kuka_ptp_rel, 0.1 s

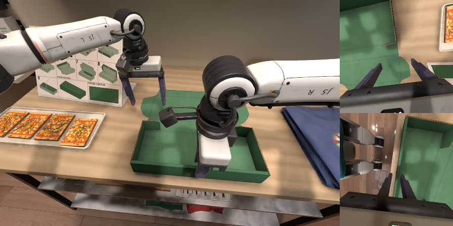R joints 98 26 -93 119 -84 87 4, 339 -55 75, 0 0 -100, 100 0 0, 30. L joints 95 24 -91 71 -85 87 -133, 572 126 88, 5 -7 -100, 0 100 -7, 106. Torso joints 334. Base. Head 5 45. Camera 151 8 455, 70 6 -71, 9 -100 0

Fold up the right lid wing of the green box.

R: PTP_REL {A1 -0.02, A2 2.24, A3 0.70, A4 -1.38, A5 0.29, A6 1.15, A7 -8.92}
L: PTP_REL {A1 -1.25, A2 -3.00, A3 -0.13, A4 -7.30, A5 -0.25, A6 -0.76, A7 -4.31}
L: GRIP(107.8)
